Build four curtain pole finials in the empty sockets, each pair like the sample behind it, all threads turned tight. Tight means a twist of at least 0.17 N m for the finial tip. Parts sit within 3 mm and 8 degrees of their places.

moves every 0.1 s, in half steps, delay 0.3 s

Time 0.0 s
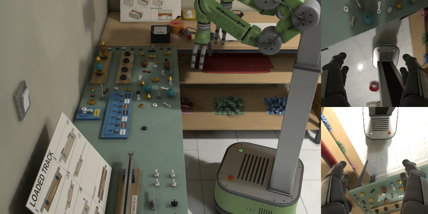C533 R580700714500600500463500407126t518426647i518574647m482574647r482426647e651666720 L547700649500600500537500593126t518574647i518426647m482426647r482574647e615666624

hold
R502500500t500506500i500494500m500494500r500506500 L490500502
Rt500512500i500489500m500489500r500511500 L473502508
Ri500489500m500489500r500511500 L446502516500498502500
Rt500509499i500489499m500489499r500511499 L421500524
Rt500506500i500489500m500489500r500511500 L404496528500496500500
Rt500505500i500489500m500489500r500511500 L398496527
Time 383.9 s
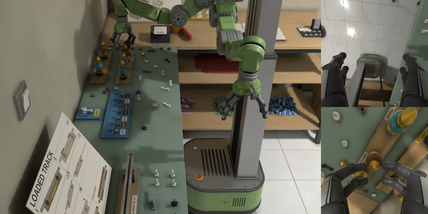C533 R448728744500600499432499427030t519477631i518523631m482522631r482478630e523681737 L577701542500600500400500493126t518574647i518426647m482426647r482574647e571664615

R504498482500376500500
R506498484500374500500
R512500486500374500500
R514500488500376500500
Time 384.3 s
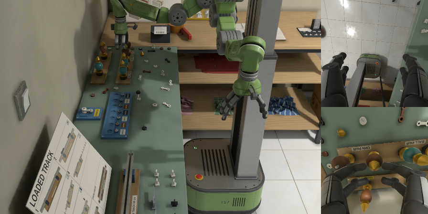C533 R447728740500600500515500401030t519477631i518523631m482522631r482478630e523679735 L577701542500600500400500493126t518574647i518426647m482426647r482574647e571664615

R518500490500376500500
R520498494500376500500
R520498498500376500500
R520498502500376500500
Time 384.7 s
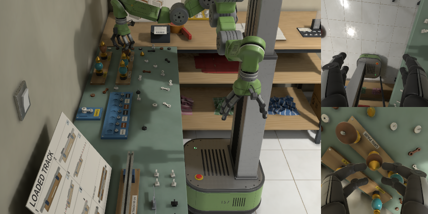C533 R449728737501600500587499450030t519477631i518523631m482522631r482478630e525678734 L577701542500600500400500493126t518574647i518426647m482426647r482574647e571664615

R520498506498376500500
R518500512500376500500
R514500516500374500500
R512500518500374500500
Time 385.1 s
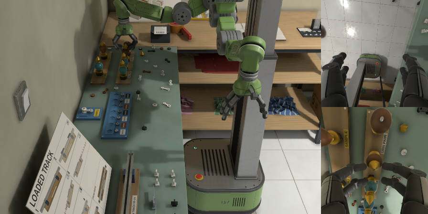C533 R453728736500600501593499537030t519477631i518523631m482522631r482478630e530676734 L577701542500600500400500493126t518574647i518426647m482426647r482574647e571664615

R508498518500384500500
R506500512500426500500
R504498506500470500500
hold
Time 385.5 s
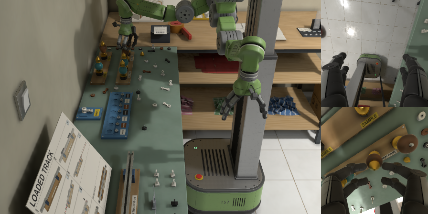C533 R456728739500600501529499596030t519477631i518523631m482522631r482478630e532674735 L577701542500600500400500493126t518574647i518426647m482426647r482574647e571664615

R502500500
Rt500504500i500497499m500497500r500502500
Rt500506500i500494499m500495500r500505500
Rm500495500
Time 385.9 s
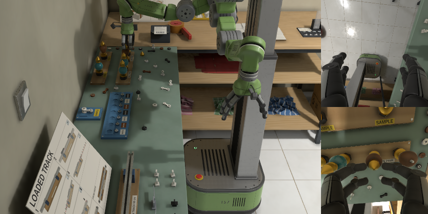C533 R456728740500600501507499600030t519477631i518523631m482522631r482478630e532674735 L577701542500600500400500493126t518574647i518426647m482426647r482574647e571664615

Ri500495500m500495500r500505500
Rt500499500i500495500m500495500r500505500
Rt500500499i500497499m500497499r500503499
R502500500500508500500t500501498i500496497m500497497r500503498
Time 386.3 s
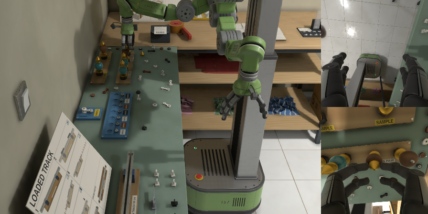C533 R456728740500600501507499600020t519482631i518518630m482518631r482482630e532674735 L577701542500600500400500493126t518574647i518426647m482426647r482574647e571664615

R500500494500550500500t500505498i500495498m500496498r500504498
R496498486500596500500
R492500484500620500500
R490500486500624500500i500494498m500498500
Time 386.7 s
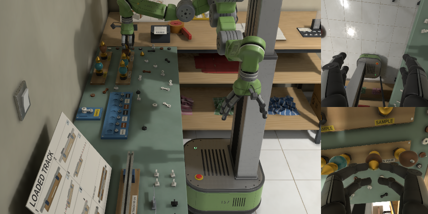C533 R456728740500600501509499600019t519481630i518516630m482514630r482486629e532674735 L577701542500600500400500493126t518574647i518426647m482426647r482574647e571664615

R488500490500624500500
R484500494500624500500r500501500
R482502498500624500500t500504498i500493497m500499499r500502499
R484502502500624500500
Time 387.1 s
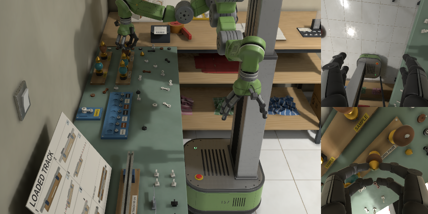C533 R454728737501600501583499556018t519483630i518517630m482511629r482489628e529676734 L577701542500600500400500493126t518574647i518426647m482426647r482574647e571664615

R484502506500624500500t500505497i500491496m500497498r500503498
R484500510500626502500
R488500514500626502500t500508497i500488495m500495498r500504499
R490500518500626500500m500497499
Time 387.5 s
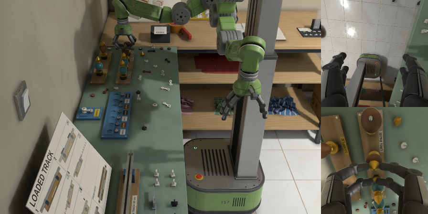C533 R450728736501600500596499471018t519483630i518517630m482510628r482490628e525678734 L577701542500600500400500493126t518574647i518426647m482426647r482574647e571664615

R494502520500624500500t500507497i500489496m500498500r500502500
R498502520500624502500t500506498i500490496m500500501r500500501
R502502520500624502500t500504498i500492497m500502501r500498501
R506502520500626500500t500504499i500493498m500503502r500497502
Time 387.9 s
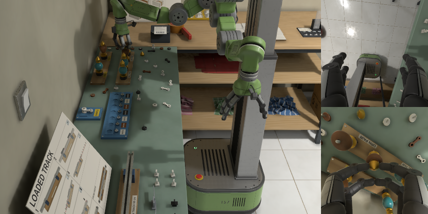C533 R447728739501600500536499407018t519483631i518517631m482507627r482493627e522679736 L577701542500600500400500493126t518574647i518426647m482426647r482574647e571664615

R512502520500626500500t500503499i500494498m500503502r500496502
R514502516500626500500i500495499m500503502
R518504514500624500500t500502499m500503501r500497501
R520504510500624500500i500496499
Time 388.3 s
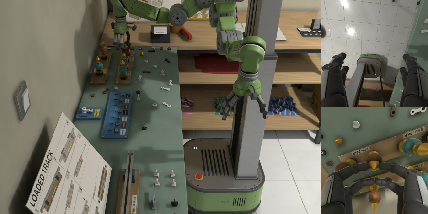C533 R448728743500600500449500414018t519483631i518517631m482509628r482491628e523681737 L577701542500600500400500493126t518574647i518426647m482426647r482574647e571664615

R522504506500624500500
R520504502500616500500i500497499
R514504500500574500500t500501500i500499500m500499500
R508502502502530500500t500499500i500501500m500499500
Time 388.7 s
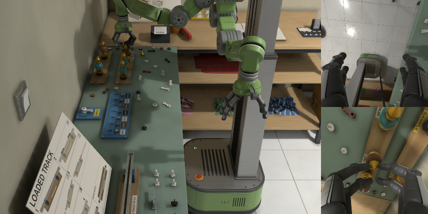C533 R451728745499600500401499486018t519483631i518516631m482512630r482488630e526684737 L577701542500600500400500493126t518574647i518426647m482426647r482574647e571664615

R504502502i500502500m500501500r500499500
Rt500498500i500503500m500503500r500498500
Rt500497500i500503500m500504500r500497500
Rt500494500i500506500m500508500r500492500
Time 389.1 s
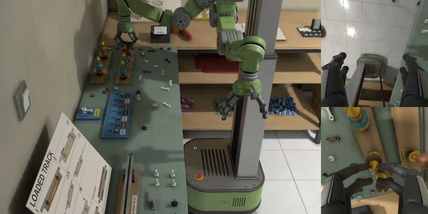C533 R453728745499600500405499530018t519482631i518517631m482511630r482488630e527685737 L577701542500600500400500493126t518574647i518426647m482426647r482574647e571664615

Ri500504500m500508501r500492501
Rt500498500m500507501r500493501
hold
Rt500501500
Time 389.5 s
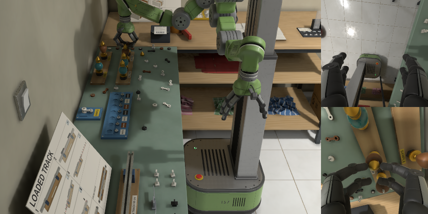C533 R453729745499600501405499530028t519478631i518521631m482517630r482483630e527685737 L577700542500600500400500493126t518574647i518426647m482426647r482574647e571664615

Rt500501500
R500500502498492500500
R494500502498450500500
R488498502500404500500
